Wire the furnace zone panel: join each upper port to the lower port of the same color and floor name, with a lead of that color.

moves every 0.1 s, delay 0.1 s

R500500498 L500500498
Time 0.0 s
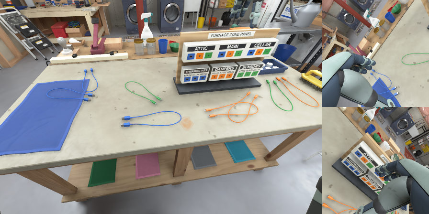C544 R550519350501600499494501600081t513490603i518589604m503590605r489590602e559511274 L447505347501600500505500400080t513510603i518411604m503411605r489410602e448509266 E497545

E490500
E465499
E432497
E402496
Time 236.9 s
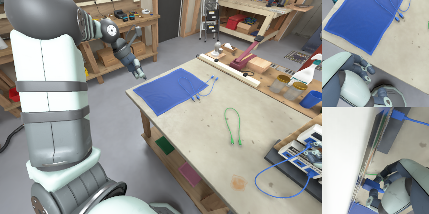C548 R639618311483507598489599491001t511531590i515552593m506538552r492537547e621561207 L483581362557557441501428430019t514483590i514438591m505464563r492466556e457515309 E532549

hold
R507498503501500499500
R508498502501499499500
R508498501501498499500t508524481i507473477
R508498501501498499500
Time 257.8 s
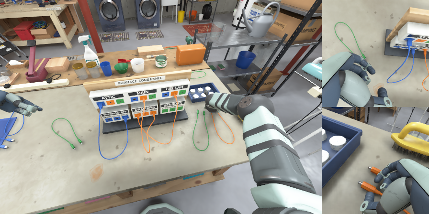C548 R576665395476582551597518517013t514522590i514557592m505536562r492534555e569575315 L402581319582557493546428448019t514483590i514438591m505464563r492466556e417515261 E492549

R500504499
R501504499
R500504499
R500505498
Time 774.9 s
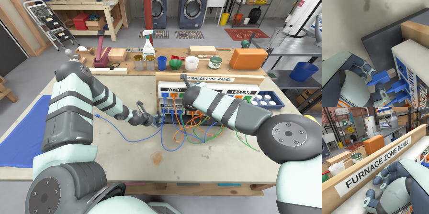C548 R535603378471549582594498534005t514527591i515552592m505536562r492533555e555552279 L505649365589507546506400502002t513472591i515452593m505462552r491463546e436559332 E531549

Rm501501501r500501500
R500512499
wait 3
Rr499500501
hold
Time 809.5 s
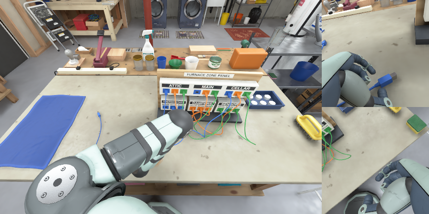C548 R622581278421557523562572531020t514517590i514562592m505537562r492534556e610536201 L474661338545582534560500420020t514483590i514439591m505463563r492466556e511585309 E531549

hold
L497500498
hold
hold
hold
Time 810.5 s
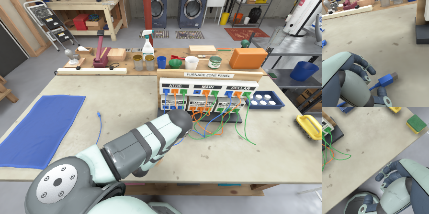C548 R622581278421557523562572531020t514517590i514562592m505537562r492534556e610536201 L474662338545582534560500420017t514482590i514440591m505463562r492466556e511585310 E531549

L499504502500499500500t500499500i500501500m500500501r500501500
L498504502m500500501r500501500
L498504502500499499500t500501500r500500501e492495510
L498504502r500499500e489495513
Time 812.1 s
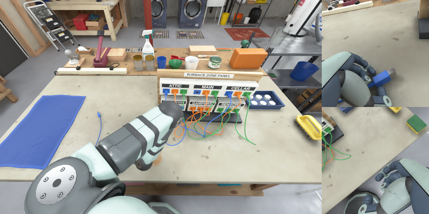C548 R623581278421557523562572531020t514517590i514562592m505537562r492534556e610536201 L474669342545582535562500422016t514481590i514441591m505463562r492466555e504584317 E531549

Li501505500
Li500505500
Lt500498500i500505500
Lt500498500i500505500
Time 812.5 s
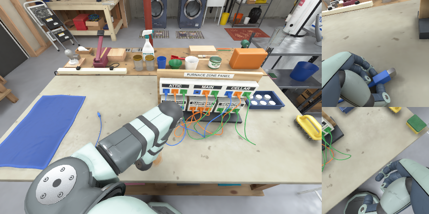C548 R623581278421557523562572531020t514517590i514562592m505537562r492534556e610536201 L474669342545582535562500422008t515476590i515447591m505463562r492466555e504584317 E531549

Lt500497500i501505500
Lt500499500i501505500
Lt500498499i500503498m500500499
Lt501493497i501507496m500500497r500500497
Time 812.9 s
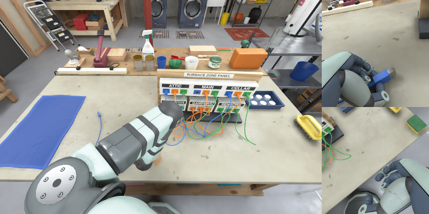C548 R623581278421557523562572531020t514517590i514562592m505537562r492534556e610536201 L474669342545582535562500422004t514474591i516452592m505463562r492466555e504584317 E531549

Lt501489495i502510494
Lm500500497
Lm500500497r500500498
Lr500500498
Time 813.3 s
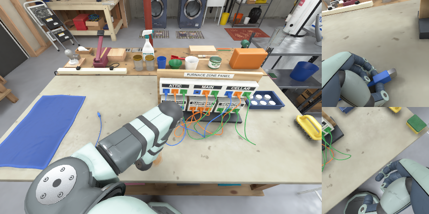C548 R623581278421557523562572531020t514517590i514562592m505537562r492534556e610536201 L474669342545582535562500422003t514474590i517453592m505463559r492466553e504584317 E531549

Lm500500497r500500498
hold
Lm500500498r500500498
Lm500500498
hold
Lm500499498r500499498
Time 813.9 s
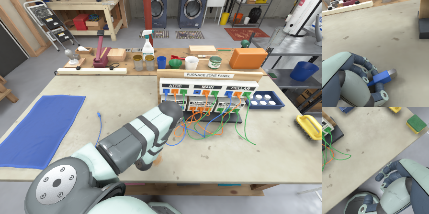C548 R623581278421557523562572531020t514517590i514562592m505537562r492534556e610536201 L474669342545582535562500422003t514473590i517453592m505463554r492466549e504584317 E531549

L499497499
L499495499
L498494498
L498494498r500499499
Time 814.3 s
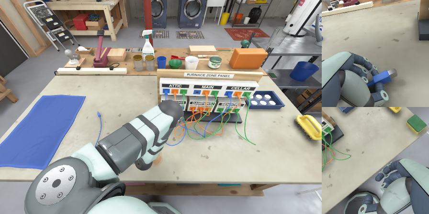C548 R623581278421557523562572531020t514517590i514562592m505537562r492534556e610536201 L474668342545582535562500422003t514473590i517452592m505462553r492465547e504583317 E531549

L499494499
L499494499
L498494499
L498494499
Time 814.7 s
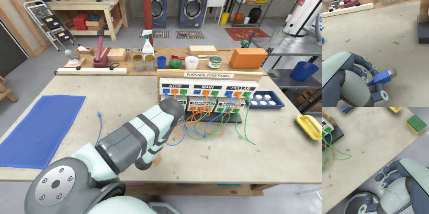C548 R623581278421557523562572531020t514517590i514562592m505537562r492534556e610536201 L474665341545582535562500422003t514473590i517452592m505462553r492464547e505581317 E531549

L498494499
L498494499
L499494499
L499495499
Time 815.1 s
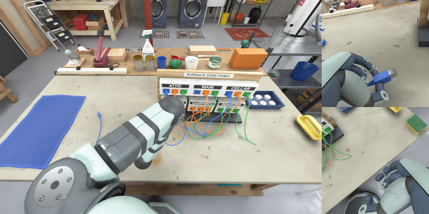C548 R623581278421557523562572531020t514517590i514562592m505537562r492534556e610536201 L474662342545582535562500422003t514473590i517452592m505462553r492464547e505579317 E531549

hold
L498499498
hold
hold
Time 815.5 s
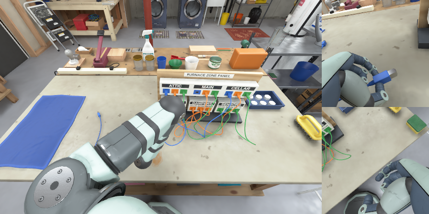C548 R623581278421557523562572531020t514517590i514562592m505537562r492534556e610536201 L474661342545582535562500422003t514473590i517452592m505462553r492464547e505578317 E531549

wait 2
L498498499500498500500
L498497500500495499500t502486493i501514491
L498496501501491498500t503483491i502516489
L498494502501488498500
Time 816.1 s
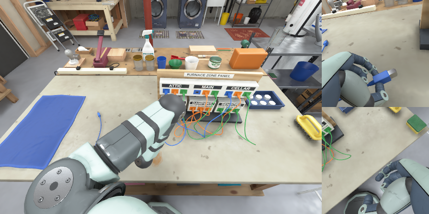C548 R623581278421557523562572531020t514517590i514562592m505537562r492534556e610536201 L474661342544582537565499424003t514473590i517452592m505462553r492464547e505576317 E531549

L498492502500485498500
L498491503500482497500i504517488
L498491504500481496500
L498491504500482496500
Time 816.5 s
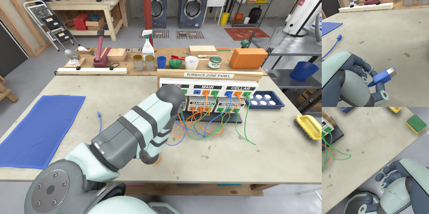C548 R623581278421557523562572531020t514517590i514562592m505537562r492534556e610536201 L473658344538580547580497441003t515474591i515452592m505462553r492464547e504566318 E531549

L497491504499483496500
L497491504498483495500
L497490505497483493500
L497490505496484492500
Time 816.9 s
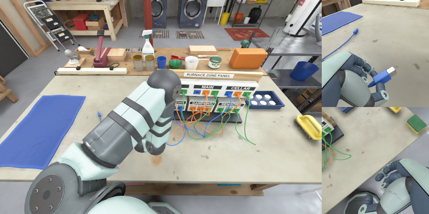C548 R622581278421557523562572531020t514517590i514562592m505537562r492534556e610536201 L473654346529578555593490464004t515474591i515453592m505462553r492464547e499555319 E531549

L497490505496484491500
L497489505496484490500t501482490
L497489505495485490500
L497490505495487489500
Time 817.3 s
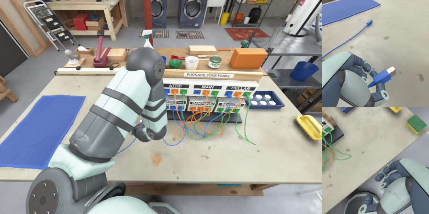C548 R622581278421557523562572531020t514517590i514562592m505537562r492534556e610536201 L472649348526578557596476489004t515474591i515453592m505462553r492464547e487542321 E531549

L496490506495488488500
L496490506495489487500
L496489506495490485500
L496489506495492484500
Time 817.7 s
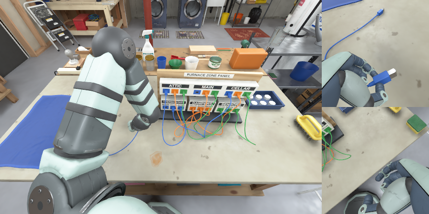C548 R623581278421557523562572531020t514517590i514562592m505537562r492534556e610536201 L471644351530577556590458509003t514473591i515452592m505462553r492464547e470533322 E531549

L495490506495493483500
L495490505495494483500
L495490505496496483500
L496490506497497483500
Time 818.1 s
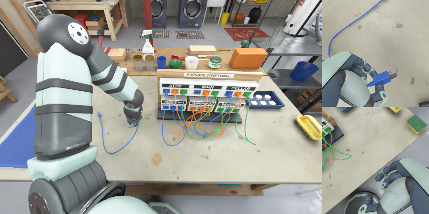C548 R623581278421557523562572531020t514517590i514562592m505537562r492534556e611536201 L471640354543572554575438523003t513473591i515452592m505462553r492464547e447528320 E531549

L496490506498499482500
L496490505498500482500e446514484
L496491505499501482500e451517482
L496492505500502481500e463513483
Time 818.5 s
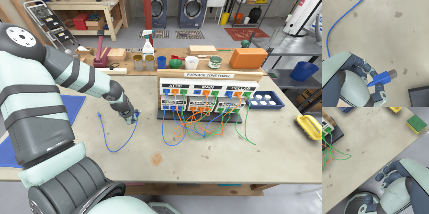C548 R623581278421557523562572531020t514517590i514562592m505537562r492534556e611536201 L470635357560560553556421527003t513473591i515452592m505462553r492464547e423531313 E531549

L497491505500503481500e476506485
L498491505501504482500e485503488
L497492505503505483500e490503492
L497492506504506483500e492504496
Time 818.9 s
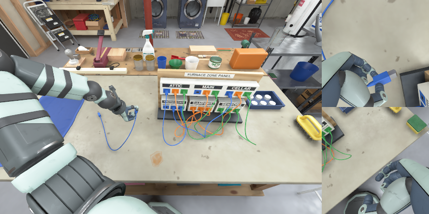C548 R623581278422558523562572531020t514517590i514562592m505537562r492534556e611535202 L469630359577540550532408524003t513473591i515452592m505462553r492464547e411534306 E531549

L498492506505506483500e493508500
L499494505505506484500e492513503
L502500505504506487500e494517507
L507507505503504490500e499520513
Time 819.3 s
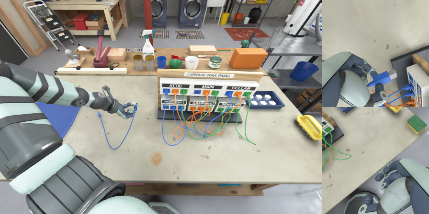C548 R623581278421558523562572531020t514517590i514562592m505537562r492534556e611536202 L469627362588516544510402515003t513473591i515452592m505462553r492464547e408537305 E531549

L514515504502502493500e505521519
L520522504501502496500e506525521
L523526503
L522526502
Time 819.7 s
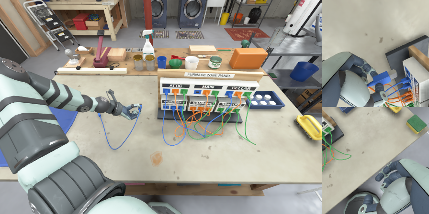C548 R623581278422558523562572531020t514517590i514562592m505537562r492534556e611535202 L475632364592505540500401512003t513473591i515452592m505462553r492464547e409547312 E531549

L513515500
hold
L500499498
hold
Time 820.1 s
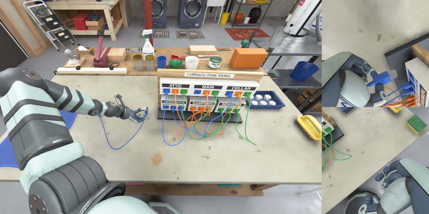C548 R623581278422558523562572531020t514517590i514562592m505537562r492534556e611535201 L480640365592504540500401511003t513473591i515452592m505462553r492464547e409555316 E531549

hold
hold
hold
L499499499
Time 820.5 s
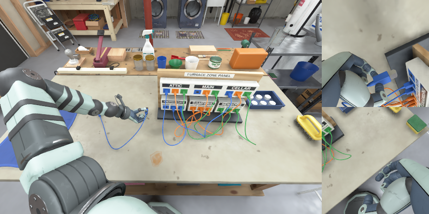C548 R623581278422558523562572531020t514517590i514562592m505537562r492534556e611535201 L481640365592504540500401512003t513473591i515452592m505462553r492464547e409555316 E531549

hold
hold
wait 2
L511508499
L523516499t502482490
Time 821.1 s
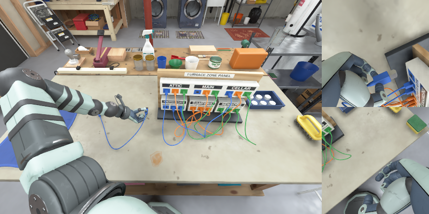C548 R623581278422558523562572531020t514517590i514562592m505537562r492534556e611535201 L481640365592505540500401512003t513473591i515452592m505462553r492464547e409555316 E531549

L527516498
L528512497
L526508497t504482490
L523505498
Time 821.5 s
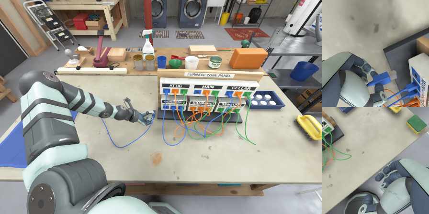C548 R623581278422558523562572531020t514517590i514562592m505537562r492534556e611535201 L492646365591504540500401511003t512473590i515452592m505462553r492464547e416561323 E531549

L520503500
L518503501
L515502502
L512502502
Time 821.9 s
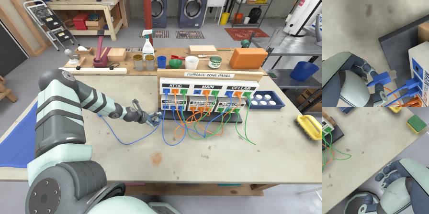C548 R623581278422558523562572531020t514517590i514562592m505537562r492534556e611535201 L501648365591504540500401511003t513473591i515452592m505462553r492464547e424563328 E531549

L508501501
L504500500
L502499499
L500499499
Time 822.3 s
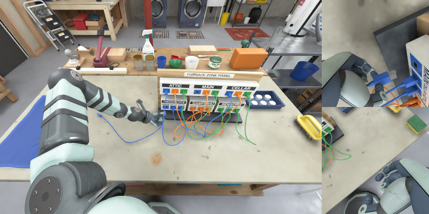C548 R623581278421558523562572531020t514517590i514562592m505537562r492534556e611535201 L505649366591505540500401511003t513473591i515452592m505462553r492464547e427563330 E531549

hold
hold
hold
hold
L500499499
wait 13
L500499500
L500500502500499501500
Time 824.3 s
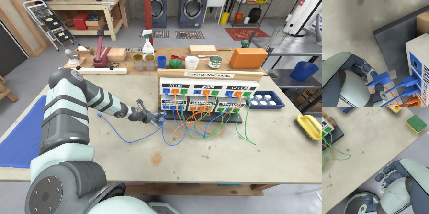C548 R623581278421558523562572531020t514517590i514562592m505537562r492534556e611535201 L506649366591505540500401511003t513473591i515452592m505462553r492464547e428563330 E531549

L501500503500498502500
L501499504500497502500
L501499504500497502500
L500500504
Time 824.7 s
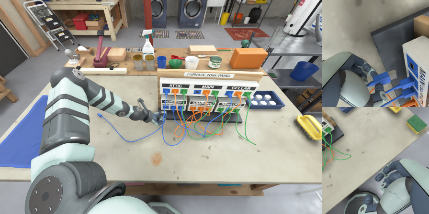C548 R623581278421558523562572531020t514517590i514562592m505537562r492534556e611535201 L506649368590507543502401512003t513473591i515452592m505462553r492464547e429563330 E531549

L500499505
L499499505
L499499504
L500499504
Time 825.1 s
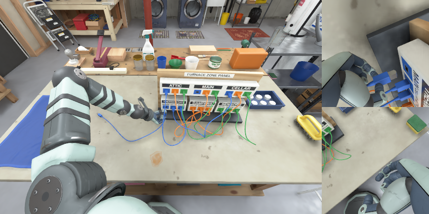C548 R623581278421558523562572531020t514517590i514562592m505537562r492534556e611535201 L506649371590508544503401512003t513473591i515452592m505462553r492464547e430562331 E531549

L500499504
L500500504
L500500504
L500499505
